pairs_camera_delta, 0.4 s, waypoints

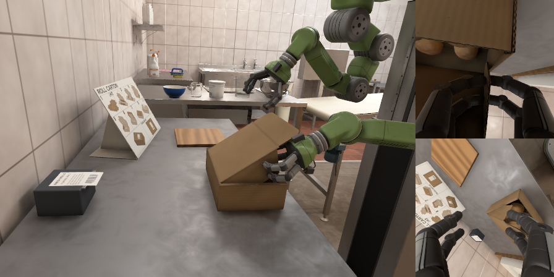R 180 -150 962, -62 75 23, 67 65 -35, 79, tips 18 -48 147, 18 48 146, -18 48 146, -18 -48 146. L 149 84 718, -90 44 1, 19 42 -89, 0, tips 19 11 130, 18 -4 128, -18 -6 130, -18 9 130. Base. Camera 404, 5 -94 -33

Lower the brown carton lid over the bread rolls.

R: position x=-18 y=+4 z=-87 rotation rx=+13.7 ry=-19.1 rz=-7.0 grip=-1 thumb thumb_x=+0 thumb_y=+0 thumb_z=+0 index index_x=+0 index_y=+0 index_z=+0 middle middle_x=+0 middle_y=+0 middle_z=+0 ring ring_x=+0 ring_y=+0 ring_z=+0 | L: position x=-1 y=+1 z=+0 rotation rx=+0.1 ry=-0.1 rz=-0.1 thumb thumb_x=+0 thumb_y=-8 thumb_z=-5 index index_x=-1 index_y=+15 index_z=-11 middle middle_x=-1 middle_y=+14 middle_z=-10 ring ring_x=-1 ring_y=-19 ring_z=-14
